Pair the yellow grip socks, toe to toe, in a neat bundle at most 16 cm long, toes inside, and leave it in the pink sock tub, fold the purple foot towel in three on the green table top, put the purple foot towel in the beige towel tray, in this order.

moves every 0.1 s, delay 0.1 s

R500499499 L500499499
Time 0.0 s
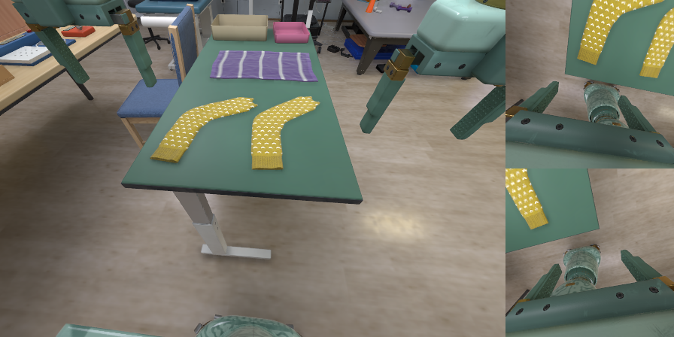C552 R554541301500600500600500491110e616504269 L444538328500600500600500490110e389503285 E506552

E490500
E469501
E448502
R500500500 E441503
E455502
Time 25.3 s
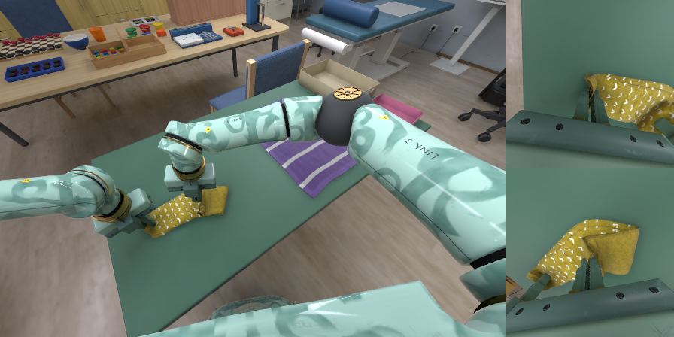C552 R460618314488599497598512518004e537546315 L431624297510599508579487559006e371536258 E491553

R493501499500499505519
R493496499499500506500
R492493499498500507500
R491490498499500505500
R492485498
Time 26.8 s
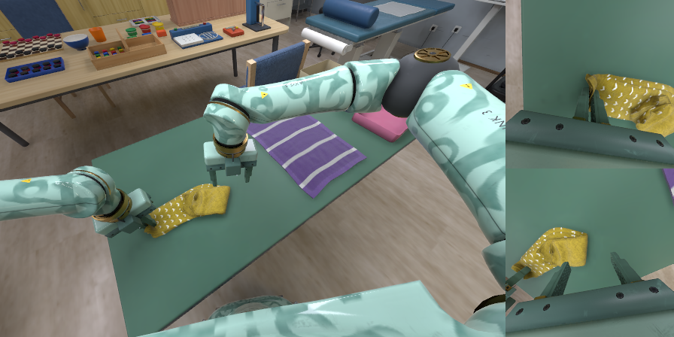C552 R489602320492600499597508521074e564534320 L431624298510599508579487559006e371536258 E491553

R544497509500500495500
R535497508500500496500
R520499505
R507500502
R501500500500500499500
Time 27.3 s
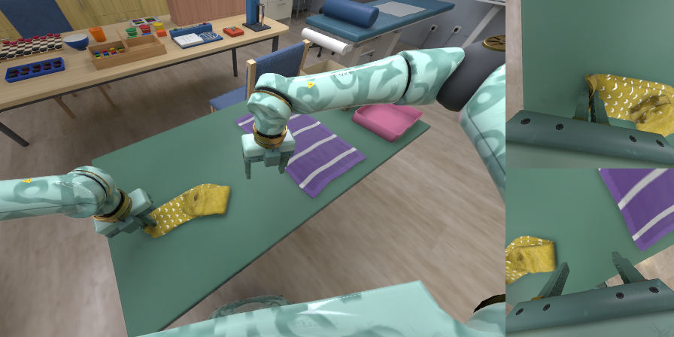C552 R509600325499600500598501521080e580530317 L431624298510599508579487559006e371536258 E491553

hold
L500505500
L504497503499501502500
L508488506498503503500
R500500500 L513477510497504504495
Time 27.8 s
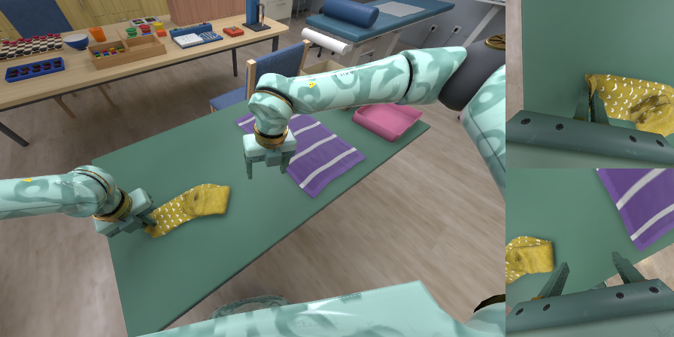C552 R509600325500600500598500521080e580529317 L432624298509599507580488559005e372536259 E491553

L517469511496505505500
L521469513497507505500
L524474514497508504500
L528482515498510503500
L531489517499511502500
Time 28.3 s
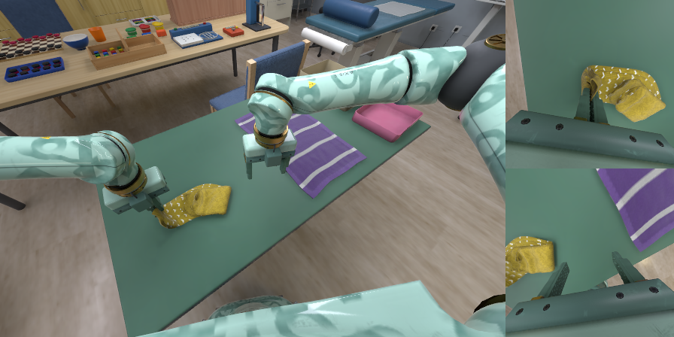C552 R509600325500600500598500521080e580529317 L442609305501600501587499549003e384525275 E491553

L533495517500511501500
L534499516500511500500
L531506514500511500500
L527512511500509500500
L522517508501507500500
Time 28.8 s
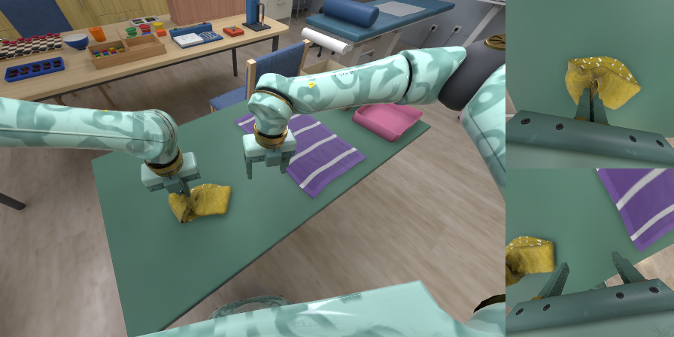C552 R509600325500600500598500521080e580529317 L458608313500600500595500532003e396525286 E491553

L518520505501506500500
L514520503500506500500
L511517502500504500511
L509509502
L507500501500501499524
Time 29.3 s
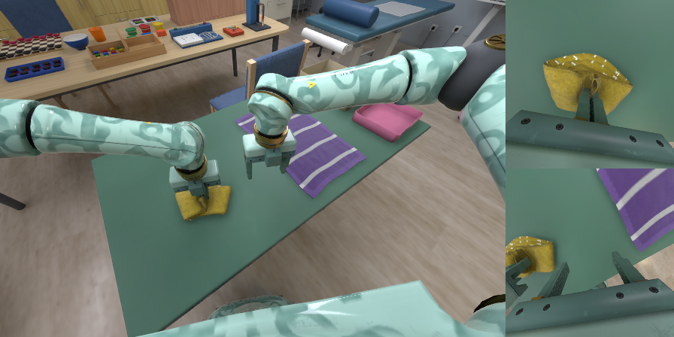C553 R509600324500600500598500521080e580529317 L468619315500600500598501522014e406533292 E491553

L507495501
L508494501
L513494502
L516491503
L510480502
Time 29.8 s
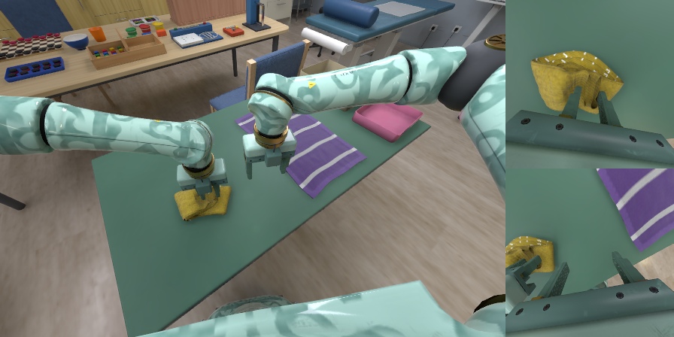C552 R509600325500600500598500521080e580529317 L473616317500600499598500521031e411532294 E491553

R498500499 L498469499
R490500497 L482467495
R481500495 L469471492
R470501493 L458481490500500500500
R462502492 L452489489
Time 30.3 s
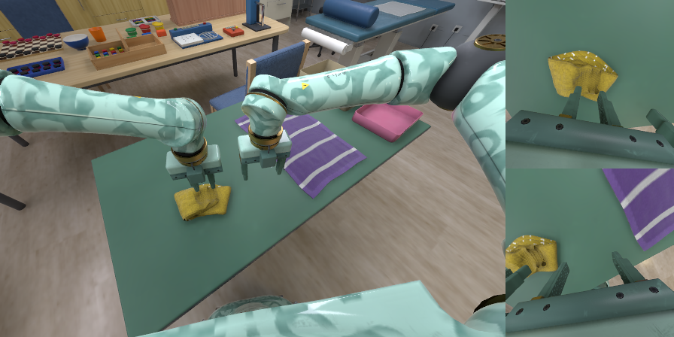C552 R505601324500600500598500521080e576530318 L468603316500600500598500521031e403523290 E491553

R458502491 L449492488
R457502490 L448493487
R457502490 L449493487
R457502490 L449494487
R458501490e460508495 L450494488
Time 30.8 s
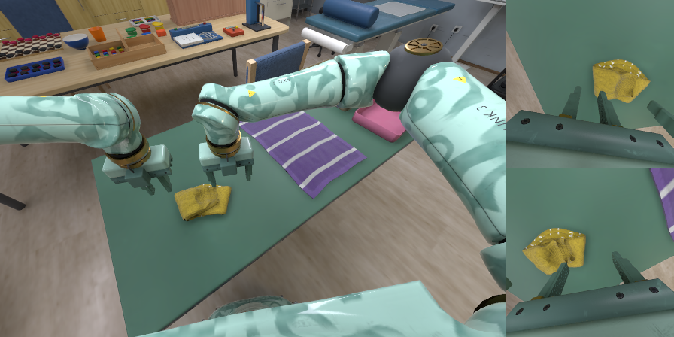C552 R482602319500600500598500521080e550532319 L439598309501600501598499521031e379522268 E491553

R460501491 L452494489
R467502492 L459495490
R474501494 L468495492
R486500496 L483497495
L494499498
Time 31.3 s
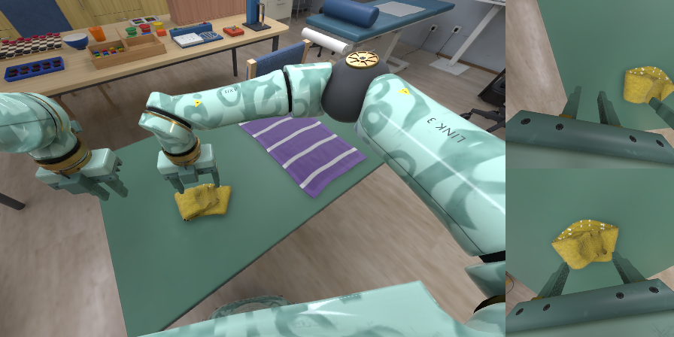C552 R465603315500600500598500521080e536534316 L419595305500600501598500521031e370524253 E491553

hold
hold
R500508503
R500516506
R501524509
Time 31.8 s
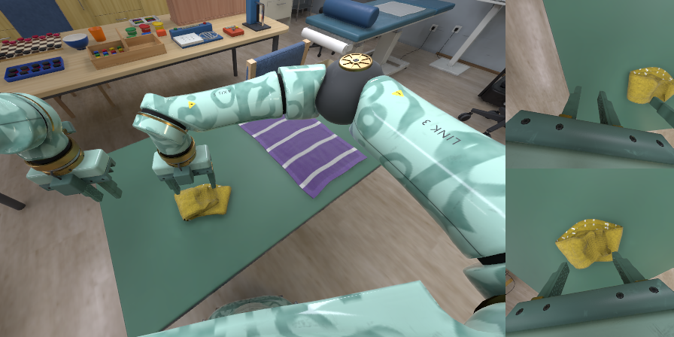C552 R463604315500600500598500521080e535535315 L417595304500600500598500521031e369524252 E491553

R501527510
R501526507
R500522504
R500518502
R500515501
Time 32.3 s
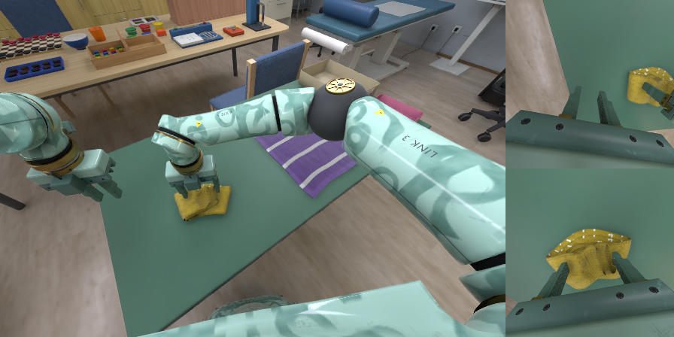C552 R464618319500600500598500521080e533544314 L417595304500600500598500521031e369524252 E491553

R501515499
R500513500500500500490
R500508500500500500490
R500504499500500500490
R500504499500501499490
